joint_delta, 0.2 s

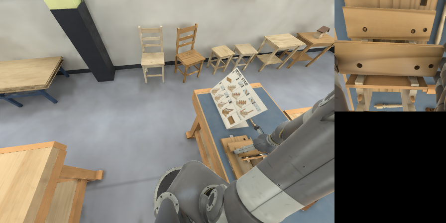R joints -7 26 -23 127 11 34 4, 468 -99 129, 0 -1 -100, 72 -69 1, 152, tips 0 -100 171, 30 94 176, 0 94 176, -30 94 176. Torso joints 871. Base. Camera -5 200 867, 42 33 -84, 62 -78 0

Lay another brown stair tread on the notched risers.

R506502504504508492496500t500516507i500491504m500491504r500492503 B500500500
